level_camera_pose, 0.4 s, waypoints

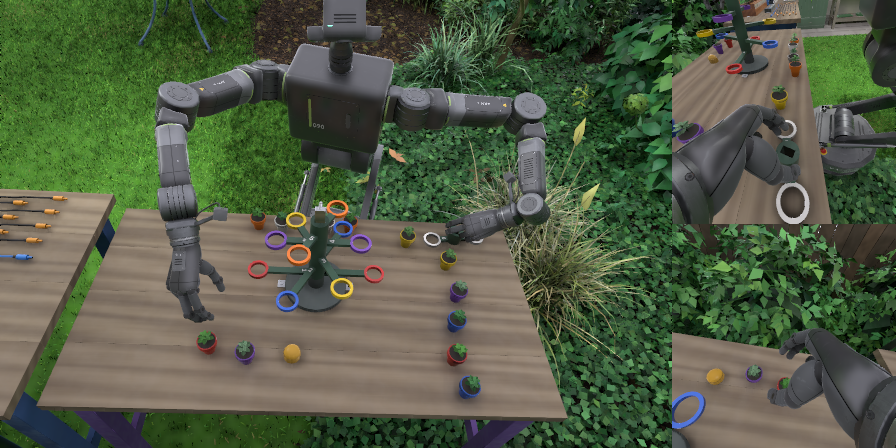R -207 804 483, 41 91 -9, -23 0 -97, 58, tips 15 10 124, 24 83 125, 6 84 125, -10 40 66, -21 39 59. L 442 930 851, -19 85 49, 94 0 35, 58, tips 15 -10 124, 24 -83 125, 6 -83 125, -10 -41 66, -21 -39 60. Base. Camera 998, 5 74 67, 100 -7 0
R448701371541591491477500403058t500500500i500500500m500500500r500500500l500500500 L610732463481585549594500535058t500500500i500500500m500500500r500500500l500500500 B500500500

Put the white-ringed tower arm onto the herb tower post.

R448701371541591491477500403057m500501500r500501499 L611740463481585550594500535048t500491500i500505500m500504500
